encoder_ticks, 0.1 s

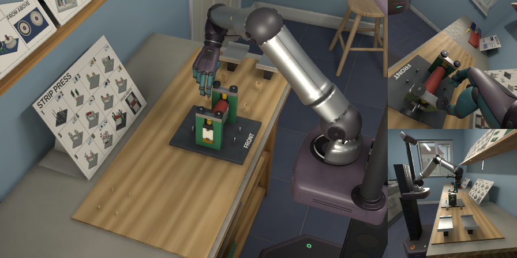R joints 1 45 -44 81 -125 -96 36, 502 -137 173, 0 0 -100, 0 100 0, 48, tips 8 18 124, 24 81 126, 6 80 125, -10 40 66, -21 39 59. Torso joints 654. Base. Camera 15 1202 1237, 28 -70 -66, -93 -38 0
2064,2555,1549,2975,629,954,2462,48,8,18,124,24,81,126,6,80,125,-10,40,66,-21,39,59,654,0,0,2048

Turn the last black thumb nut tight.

2070,2544,1541,2999,617,955,2440,56,13,9,124,24,81,126,6,80,125,-10,40,66,-21,39,59,654,0,0,2048
